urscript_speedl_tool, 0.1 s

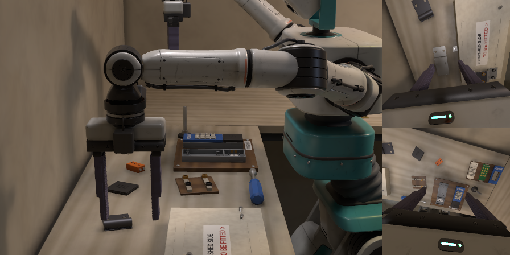R -47 292 1571, 0 100 0, -5 0 100, 128. L -107 443 984, 1 100 0, 100 -1 -3, 78. Base. Camera 560, 0 28 96, 100 0 0

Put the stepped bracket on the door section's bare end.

speedl(in_tool([0.000, 0.000, 0.000, 0.00, 0.00, 0.00]), a=5) # right
rq_move(0) # right
speedl(in_tool([0.000, -0.058, 0.164, 0.00, 0.00, 0.00]), a=5) # left
rq_move(100) # left
set_base([0.000, 0.000, 0.00])
